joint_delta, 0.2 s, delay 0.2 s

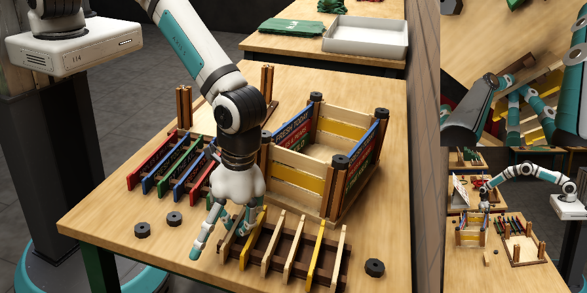R joints 16 65 62 0 53 -25, 717 -191 37, 0 0 -100, 99 15 0, 8, tips 0 -11 147, 111 -36 131, 7 10 148, -8 11 147, -112 -37 129. Torso joints 723. Base. Camera 979 -702 558, -43 74 -51, 86 51 0

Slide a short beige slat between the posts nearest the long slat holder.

R498456525496517489492t500523485i496501503m487482486r512484487l506502505
